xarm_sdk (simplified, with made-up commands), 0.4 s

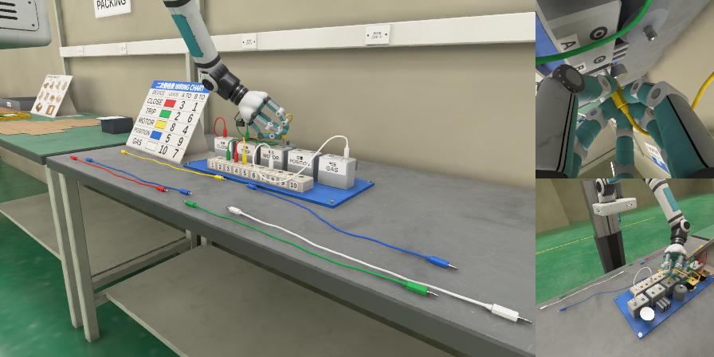R 782 -95 143, 40 -71 -58, 31 -50 81, 12, tips 0 -25 145, 10 -5 146, 5 6 145, -5 7 144, -11 -4 147. Camera -80 -672 302, 77 57 -29, 59 -80 2
arm.set_servo_cartesian([782.1, -95.5, 143.4, 125.6, 1.0, 30.3])
arm.set_gripper_position(62)
arm.move_thumb(0.0, -25.2, 145.3)
arm.move_index(10.4, -4.9, 146.2)
arm.move_middle(5.2, 6.2, 145.2)
arm.move_ring(-4.8, 6.5, 144.3)
arm.move_little(-11.0, -3.8, 147.1)

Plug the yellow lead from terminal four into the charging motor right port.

arm.set_servo_cartesian([781.5, -95.3, 129.5, 124.5, 0.9, 29.8])
arm.set_gripper_position(89)
arm.move_thumb(0.0, -3.0, 132.6)
arm.move_index(-21.6, 6.4, 119.0)
arm.move_middle(-13.8, -19.2, 118.5)
arm.move_ring(13.5, -18.0, 118.9)
arm.move_little(23.6, 7.9, 117.7)
